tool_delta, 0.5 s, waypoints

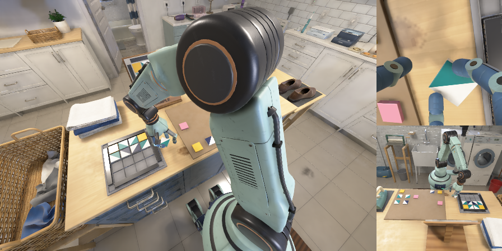R -105 531 314, 26 96 -7, -93 26 25, 47, tips 0 -41 147, 25 10 149, -24 9 149. Base. Camera 601, 0 79 61, 100 0 0

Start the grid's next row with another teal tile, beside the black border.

R623643462499482434486t500500500i484497495m517498494
